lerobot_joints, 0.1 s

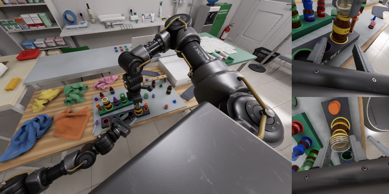R joints 102 30 -112 123 -72 0 109, 432 -204 129, 0 -1 -100, -96 29 -1, 39. L joints 46 19 -99 112 12 -32 -135, 398 -136 77, 37 -88 -31, -92 -38 -1, 56. Torso joints 695. Base. Head -36 51. Camera 111 -45 635, 51 -37 -78, -59 -81 0
{"right_j1.pos": 101.9, "right_j2.pos": 29.6, "right_j3.pos": -111.9, "right_j4.pos": 123.4, "right_j5.pos": -71.7, "right_j6.pos": -0.1, "right_j7.pos": 108.6, "right_grip.pos": 36, "left_j1.pos": 46.3, "left_j2.pos": 18.9, "left_j3.pos": -98.7, "left_j4.pos": 112.1, "left_j5.pos": 11.9, "left_j6.pos": -31.5, "left_j7.pos": -134.8, "left_grip.pos": 51, "t1.pos": 694.9, "forward.pos": 0.0, "left.pos": 0.0, "turn_left.pos": 0.0, "pan.pos": -35.9, "tilt.pos": 51.0}

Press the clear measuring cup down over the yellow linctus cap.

{"right_j1.pos": 101.7, "right_j2.pos": 29.9, "right_j3.pos": -112.1, "right_j4.pos": 123.2, "right_j5.pos": -71.6, "right_j6.pos": -0.4, "right_j7.pos": 106.4, "right_grip.pos": 27, "left_j1.pos": 46.4, "left_j2.pos": 18.9, "left_j3.pos": -98.7, "left_j4.pos": 112.0, "left_j5.pos": 11.7, "left_j6.pos": -31.5, "left_j7.pos": -134.6, "left_grip.pos": 51, "t1.pos": 694.6, "forward.pos": 0.1, "left.pos": 0.0, "turn_left.pos": 0.0, "pan.pos": -35.9, "tilt.pos": 51.0}
